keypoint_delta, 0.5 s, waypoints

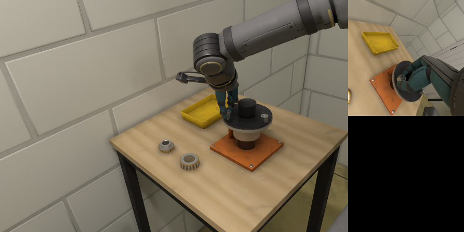R 94 374 619, -1 100 -1, 55 1 84, 11, tips 13 23 104, 13 57 105, 5 36 58. Base. Camera 504, -6 51 86, 99 12 0

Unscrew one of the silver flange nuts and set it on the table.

R499501499505501508501500493t500506499i500492499m500501505 B500500500
